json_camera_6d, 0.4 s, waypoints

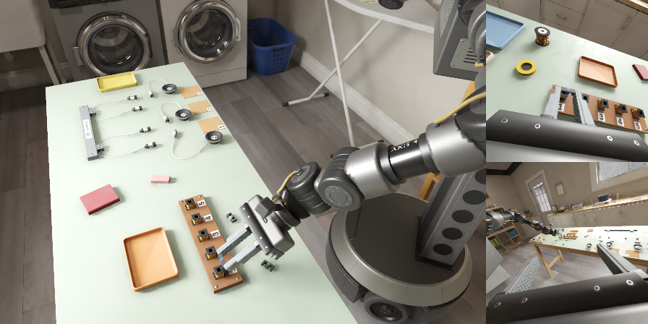R 278 -525 1108, -50 67 -55, -86 -32 40, 110. L -29 181 698, -75 64 15, -42 -65 64, 24. Camera 654, 0 -75 -66
{"right": {"position": [0.278, -0.525, 1.108], "rotation": [-0.094, -0.672, -0.734, -0.860, -0.316, 0.400], "gripper": 0.110}, "left": {"position": [-0.029, 0.181, 0.698], "rotation": [-0.509, -0.411, -0.757, -0.423, -0.646, 0.635], "gripper": 0.024}}

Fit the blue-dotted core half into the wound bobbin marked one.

{"right": {"position": [0.278, -0.525, 1.108], "rotation": [-0.094, -0.672, -0.734, -0.860, -0.316, 0.400], "gripper": 0.110}, "left": {"position": [-0.031, 0.188, 0.702], "rotation": [-0.530, -0.465, -0.709, -0.391, -0.608, 0.691], "gripper": 0.000}}
